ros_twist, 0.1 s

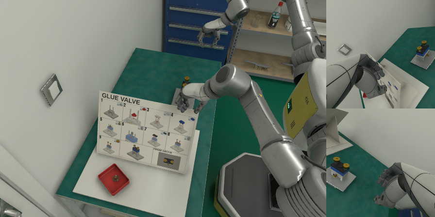R 536 -329 261, 0 1 -100, 100 -1 0, 33, tips 15 26 134, 26 76 135, 7 75 136, -11 44 71. L 551 170 318, 0 1 -100, -95 30 0, 24, tips 15 -30 134, 25 -71 135, 6 -71 135, -11 -72 131. Base. Camera 537 730 963, 13 -63 -77, -97 -23 2

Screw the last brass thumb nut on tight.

finished: true
